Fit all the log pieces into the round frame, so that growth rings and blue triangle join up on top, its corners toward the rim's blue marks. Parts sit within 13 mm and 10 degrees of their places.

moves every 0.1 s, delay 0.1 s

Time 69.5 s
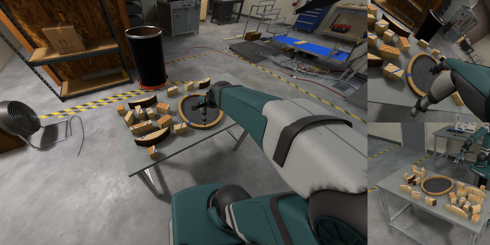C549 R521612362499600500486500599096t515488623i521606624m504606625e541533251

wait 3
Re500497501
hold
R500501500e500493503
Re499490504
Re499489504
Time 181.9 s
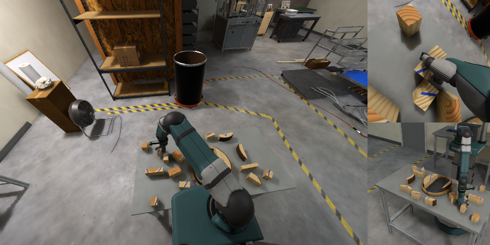C549 R458729365508580440490560579000t572582577i523552576m505552580e490596334

R504455499
R520467493500498500500
R538480487500496500500
R553491483499495500500
R560497481499495499500
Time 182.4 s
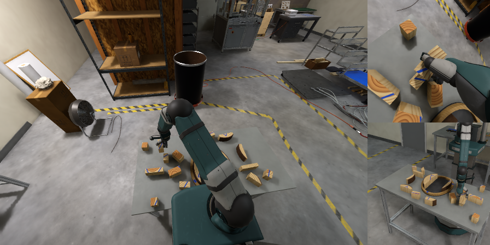C549 R467710362509580441488560579000t572582577i523552577m505552580e497576330

R562499479499496500500
R562499478500497500500
R561498478
R561498478499499500500
R560499480
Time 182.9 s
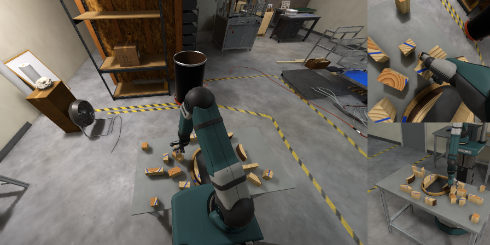C549 R500709351513580442483560578000t572582577i523552577m505552580e513566332

R561499481499501500500
R561499483500503500500
R561499483500505500500
R557499478500506500500
R550501472500506500500
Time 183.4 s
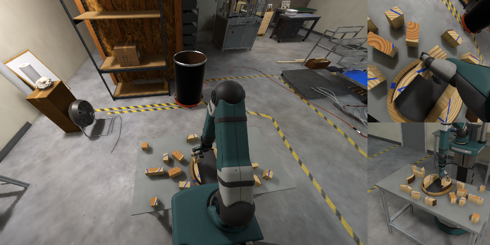C549 R533708341510580441486560579000t572582577i523552577m505552580e536562333

R533507478500504500500
R516513488500502500500
R506515496
R502512500
R500507500
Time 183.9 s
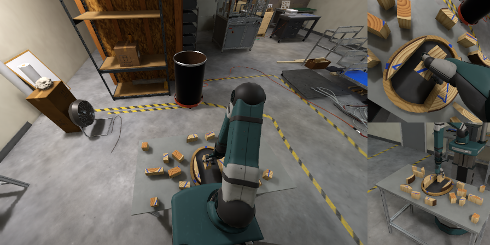C549 R549712332506580440492560579000t572582577i523552577m505552580e551565334

R500504500
hold
hold
hold
hold
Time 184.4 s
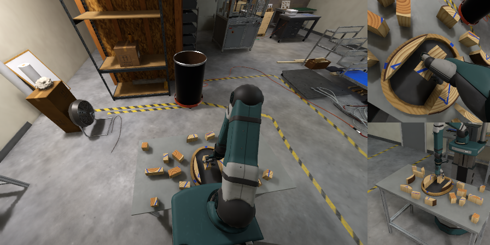C549 R549715332506580440492560579000t572582577i523552577m505552580e551567336

R499503501
R499507501
R500514501
R500521500
R500525500
R500526500
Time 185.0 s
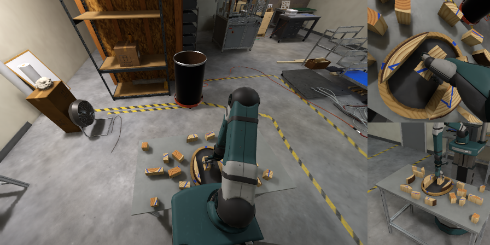C549 R549721332506580440492560579000t572582577i523552577m505552580e551573340

R500523500
R500519500
R500513500
R500507499
hold
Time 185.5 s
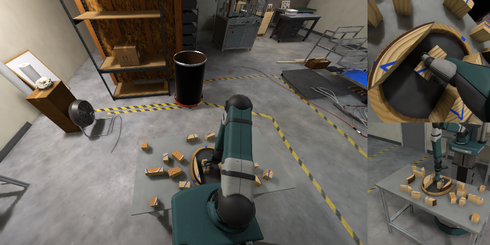C549 R549732332506580440492560579000t572582577i523552577m505552580e552585345

R500500500
hold
hold
Rt513494497
Rt515492497
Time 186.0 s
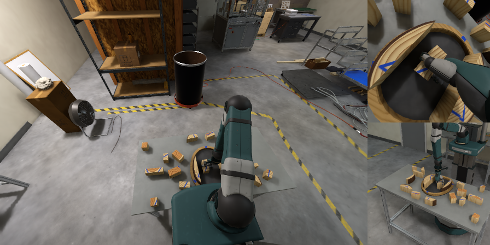C549 R549733332506580440492560579000t572582577i523552576m505552580e553585346

Rt515492496
Rt514491496
Rt513490495
Rt513489495
Rt511490495
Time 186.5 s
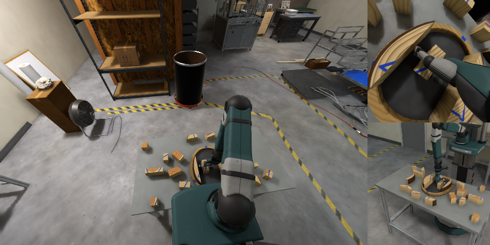C549 R549733332506580440492560579000t595569571i522552576m505552580e553585346

Rt509490495
Rt507492496
Rt506492496
Rt506492496
Rt505492496
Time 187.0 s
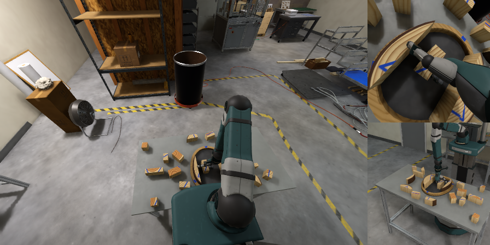C549 R549733332506580440492560580000t608555564i522552576m505552580e553585346

R501501500t505495492
R502502500500501500500
R503503500500502500500t501502495
R498503499t498504499
R491501498500501500500t497505501
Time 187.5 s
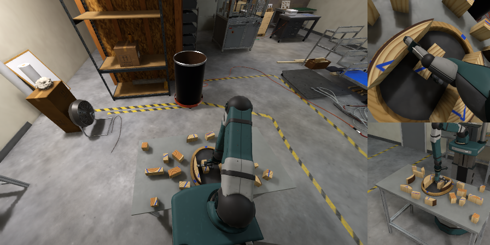C549 R549734332505580440493560580000t613550556i522552576m505552580e553586346

R484500497t497504501
R480500497t497503501
R480500497t498502501
R482500497
R487500498t500501499
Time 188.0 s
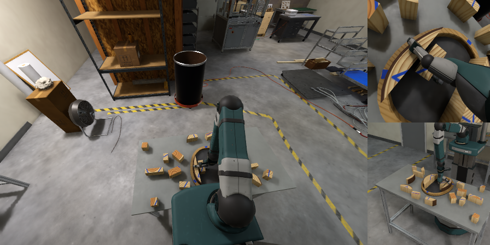C549 R540734330505580440493560580000t609555558i522552576m505552580e545587347

R493499499
R500498500
R504496500t500501499
R504490500
R503483501t500500499
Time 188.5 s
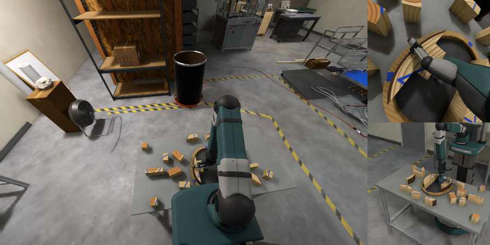C549 R539732330505580440494560580000t609556556i522552576m505552580e542586347

R501471504t501499499
R500461508t501499499
R499466512t500500499
R499478514t500500499
R500489511
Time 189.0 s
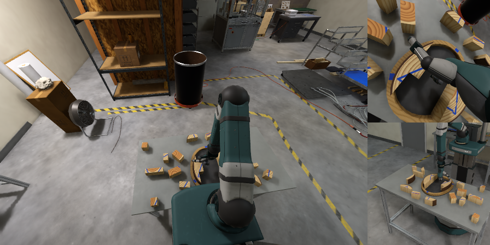C549 R539717334505580441493560580000t610556555i522552576m505552580e542570339

R500495505t500500499
hold
R500500501500499500500
Rt500501499
hold
